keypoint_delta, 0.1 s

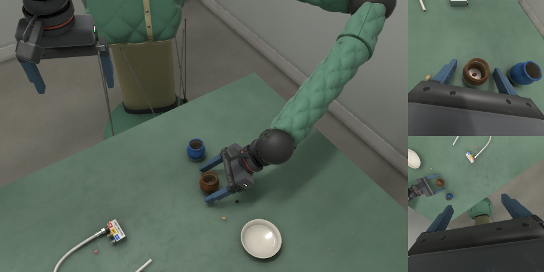R -222 434 463, 0 100 0, -99 0 -14, 110. L 22 793 472, -76 64 -11, -14 0 99, 83. Camera 817, 1 78 62, 100 -2 0

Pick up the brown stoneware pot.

R500500500500500500500501500 L500501501501499499501499499
